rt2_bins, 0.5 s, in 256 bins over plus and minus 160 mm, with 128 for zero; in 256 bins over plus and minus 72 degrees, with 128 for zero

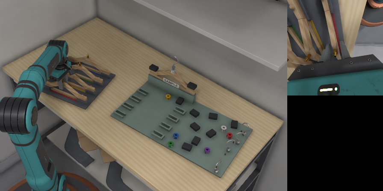R 466 182 79, 0 0 -100, -100 0 0, 30. Camera -612 -798 1376, 65 32 -69, 46 -89 3

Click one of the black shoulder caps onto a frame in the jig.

0 129 125 150 128 128 128 185
